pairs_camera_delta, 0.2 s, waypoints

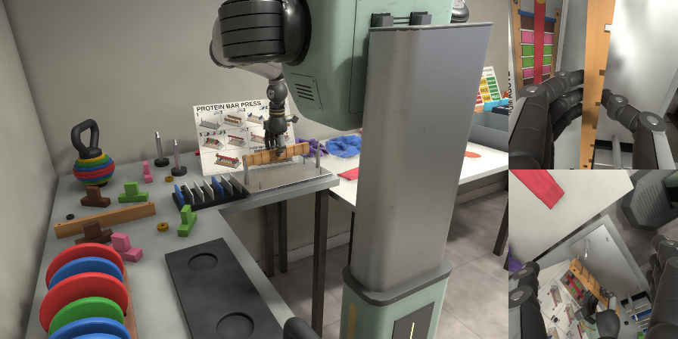R 306 -225 1222, 3 92 40, -9 40 -91, 126, tips 0 -75 145, 23 74 147, 0 74 147, -23 74 147. L 88 -71 1311, 2 89 45, 42 40 -81, 12, tips 0 15 144, 23 -15 146, 0 -15 146, -23 -15 146. Base. Camera 548, -4 -92 -39

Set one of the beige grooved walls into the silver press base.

R: position x=-1 y=+0 z=+0 rotation rx=+0.0 ry=+0.0 rz=-0.1 middle middle_x=+0 middle_y=+0 middle_z=+0 | L: position x=+0 y=+4 z=+2 rotation rx=+0.4 ry=+0.3 rz=+0.6 grip=-11 thumb thumb_x=+0 thumb_y=-28 thumb_z=-15 index index_x=+0 index_y=+16 index_z=-7 middle middle_x=+0 middle_y=+18 middle_z=-7 ring ring_x=+0 ring_y=+19 ring_z=-8 | base forward=+0 left=+0 turn_left=+0.0
